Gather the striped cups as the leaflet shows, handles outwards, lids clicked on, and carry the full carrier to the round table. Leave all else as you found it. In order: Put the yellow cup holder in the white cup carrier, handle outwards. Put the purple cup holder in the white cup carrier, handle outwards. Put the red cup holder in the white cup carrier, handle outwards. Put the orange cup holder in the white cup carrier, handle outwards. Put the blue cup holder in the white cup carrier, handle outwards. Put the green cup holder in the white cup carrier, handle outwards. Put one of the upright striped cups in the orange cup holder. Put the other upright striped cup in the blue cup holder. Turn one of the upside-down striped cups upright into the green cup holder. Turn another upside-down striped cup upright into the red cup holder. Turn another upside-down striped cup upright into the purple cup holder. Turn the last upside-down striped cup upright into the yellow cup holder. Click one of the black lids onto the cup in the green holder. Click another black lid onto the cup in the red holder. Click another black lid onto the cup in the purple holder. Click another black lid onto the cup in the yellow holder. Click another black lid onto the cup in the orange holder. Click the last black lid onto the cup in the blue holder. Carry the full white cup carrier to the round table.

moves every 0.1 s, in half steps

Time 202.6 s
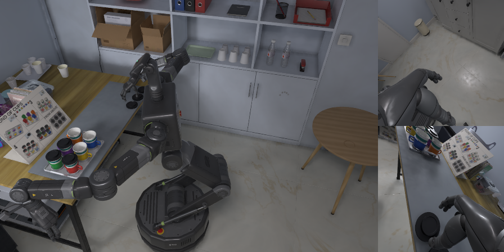C541 R399817687500600500411500454074t515502625i524591626m506591626r490540566l479539560e490741690 L353789415475596507415474545093t515507624i524399626m506399626r490459566l478461559e420737434

R498528499
R498544499
R500550500
R500544500
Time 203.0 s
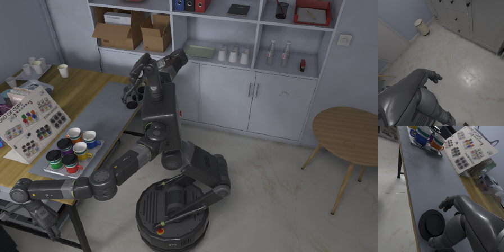C541 R398826687500600500411500454074t515502625i524591626m506591626r490540566l479539560e487742691 L353789415475596507415474545093t515507624i524399626m506399626r490459566l478461559e420737434

R500534500
hold
R500504500
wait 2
R500500500t500504500i500495500m500495500
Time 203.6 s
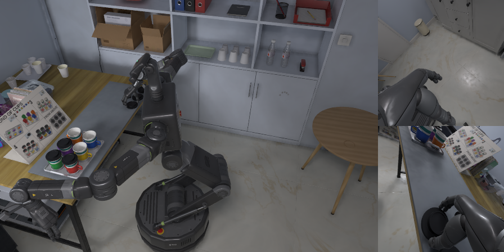C541 R398829687500600500411500454074t515502625i524591626m506591626r490540566l479539560e485743692 L353789415475596507415474545093t515507624i524399626m506399626r490459566l478461559e420737434

Rt500509500i500489500m500489500
Rt500510500
Rt500508500i500496500m500499500
Rt500499500m500499500
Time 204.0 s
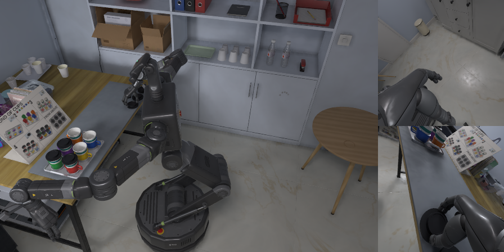C541 R398829687500600500411500454060t515508625i524582626m506585626r490540566l479539560e485743692 L353789415475596507415474545093t515507624i524399626m506399626r490459566l478461559e420737434

Rt501514499i499493499m500492498r500500499l500500498
Rt502529495i498485498m500483496r500500497
Rt503541490i498481496m500478494l501500497
R501490498t503538491i499485497r500500497
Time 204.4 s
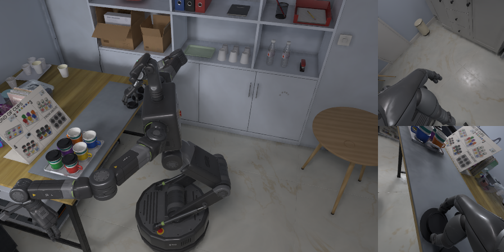C541 R398829687500600500411500454055t515511625i523576625m506586626r490540563l479539558e485743692 L353789415475596507415474545093t515507624i524399626m506399626r490459566l478461559e420737434

R499474497t503536491i499484497m499475494r500500497l501501497
R492458484t502531494i499487498m500479495
R478452459t502524496i499490499m500482496r500500497l500500498
R464454429t501517498i499493499m500485497l500500498
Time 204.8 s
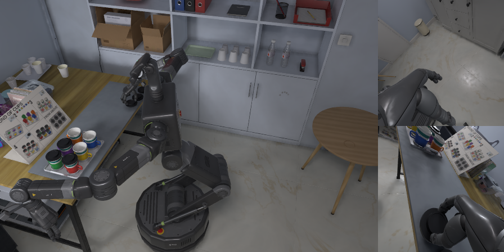C541 R397822683500600500411500454055t515511625i524576625m506586626r491540560l479540555e486741692 L353789415475596507415474545093t515507624i524399626m506399626r490459566l478461559e420737434

R453460409500502500500t501513499i500496500m500488498r499501497l500500498
R449466399t501509500i500497500m500490499l500501498e453490513
R450470397t501508500i500498500e446502515
R450470397498502499500t501513499i499496499m500489498r500501499l500501499e437514515
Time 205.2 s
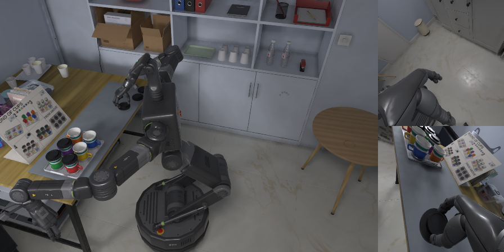C541 R387815664500600500411500454056t515509625i524576625m506585626r490541557l479541552e477738694 L353789415475596507415474545093t515507624i524399626m506399626r490459566l478461559e420737434

R450468397498504499500t501521498i499493499m500486497l500501499e431522515
R448470396t501525497i499492499m500485497r500501499
R450470397t501525496m500484496r500501499
R449468394499502502500r500501499
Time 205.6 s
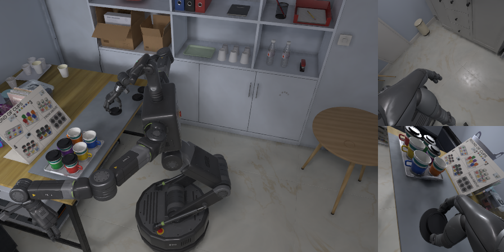C541 R378810646500600500410500456055t515510625i523576625m506585626r490542556l478542551e461743697 L353789415475596507415474545093t515507624i524399626m506399626r490459566l478461559e420737434

R450470397499504502500t501523497
R451470398t501521498i500493499m500485497
R451470400500502500500t501518498i500494499m500486497e374522474
R450470397500502500500t500517498i500495499m500487497e372522464
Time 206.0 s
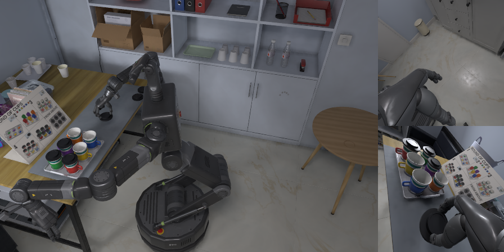C541 R367804622500600500410500457055t515510625i524576625m506585626r490543556l478542551e438750694 L353789415475596507415474545093t515507624i524399626m506399626r490459566l478461559e420737434

R450474397t500516498e374518454
R452482396500502500500i499496499e376518440
R450482395
R450486395499502502500t501518498i499495499
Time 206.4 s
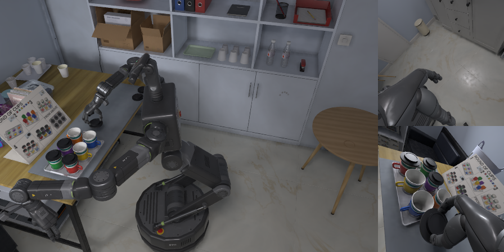C541 R356800601500600500409500459056t515509624i523576625m506585626r490543556l478542551e412753683 L353789415475596507415474545093t515507624i524399626m506399626r490459566l478461559e420737434

R450490397499502502500
R450490397499504502500t501519498m500486497
R450490395e415500402
R454490401500502500500
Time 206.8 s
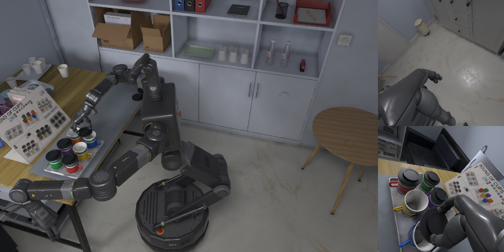C541 R347798582500600500408500460056t515510624i523576625m506585626r490543556l478542551e393755665 L353789415475596507415474545093t515507624i524399626m506399626r490459566l478461559e420737434

R459490411
R468492431499502502500
R477494451
R485496472
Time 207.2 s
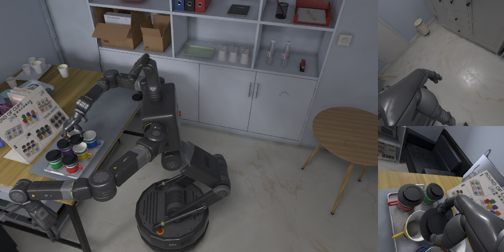C541 R339797565500600500408500461056t515510624i523576625m506585626r490543556l478542551e384755649 L353789415475596507415474545093t515507624i524399626m506399626r490459566l478461559e420737434

R494496489
hold
hold
hold
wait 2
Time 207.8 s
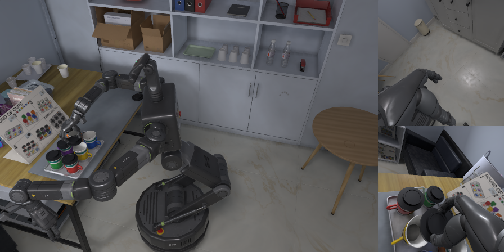C541 R337797562500600500408500461056t515510624i523576625m506585626r490543556l478542551e383755648 L353789415475596507415474545093t515507624i524399626m506399626r490459566l478461559e420737434

R505498504
hold
hold
R503498503
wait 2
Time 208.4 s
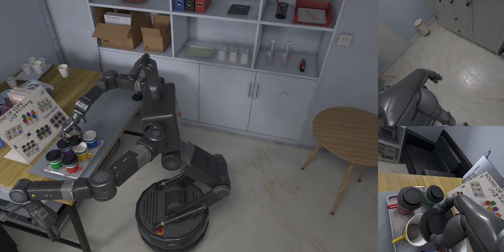C541 R338797562500600500408500461056t515510624i523576625m506585626r490543556l478542551e383755648 L353789415475596507415474545093t515507624i524399626m506399626r490459566l478461559e420737434

R510504498
R518510492
R529518488
R531522487
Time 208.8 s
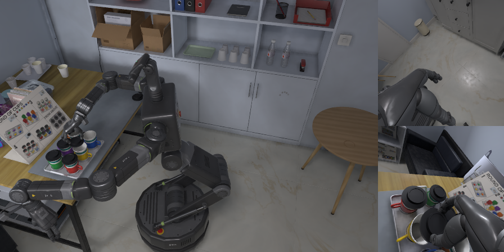C541 R340798561500600500408500461056t515510624i523576625m506585626r490543556l478542551e383756648 L353789415475596507415474545093t515507624i524399626m506399626r490459566l478461559e420737434

R524526490e499508493
R510524496501500498500
R504520502
R504520502
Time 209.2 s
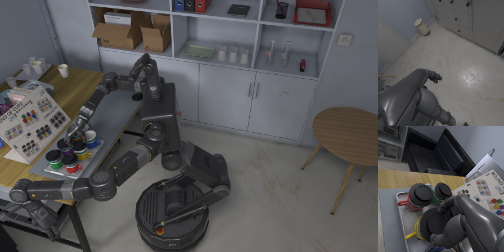C541 R343804559500600500408501461056t515510624i523576625m506585626r490543556l478542551e383758647 L353789415475596507415474545093t515507624i524399626m506399626r490459566l478461559e420737434

R501518503
R501518503
R501522503
R503528503
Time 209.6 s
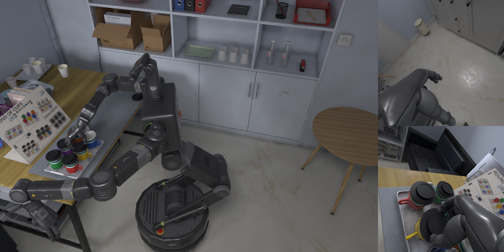C541 R343807559500600500408500461056t515509624i523576625m506584626r490543556l478542551e384760647 L353789415475596507415474545093t515507624i524399626m506399626r490459566l478461559e420736434

R503528503
R503524503i500494500
R503510503
R502494505
